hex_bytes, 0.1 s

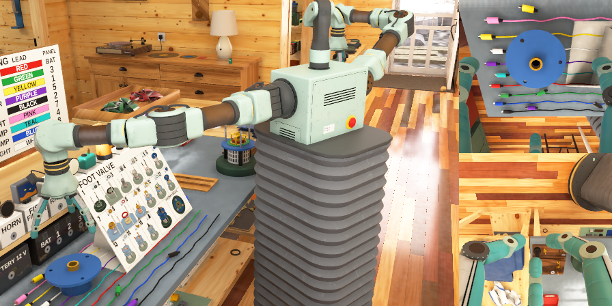R 460 431 2092, 0 100 0, -79 0 -61, 30, tips 0 -23 146, 20 12 147, -20 12 147. L -436 620 1100, 1 100 0, -13 0 99, 142, tips 0 82 147, 71 -41 147, -71 -41 146. Base. Camera 1601, 0 36 93, 100 1 0

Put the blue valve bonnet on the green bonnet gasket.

800800800800800800C9C80080080080080080080080080080B800910800800800000800800800800800800800800800800800800
